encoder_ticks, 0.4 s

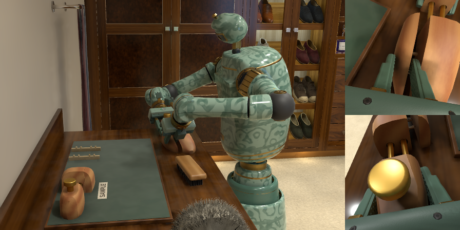R joints 76 6 -73 90 -103 59 -50, 428 196 17, -21 83 -51, 97 24 -1, 55. L joints 131 90 -122 110 -76 77 -87, 441 347 38, 17 -65 -74, -97 -24 0, 24. Torso joints 233. Base. Camera 599 1671 499, -12 -96 -27, -99 12 1
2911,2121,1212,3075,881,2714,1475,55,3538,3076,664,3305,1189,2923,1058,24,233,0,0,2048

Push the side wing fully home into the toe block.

2910,2120,1212,3074,881,2713,1474,45,3552,3082,690,3295,1176,2974,1052,24,233,0,0,2048
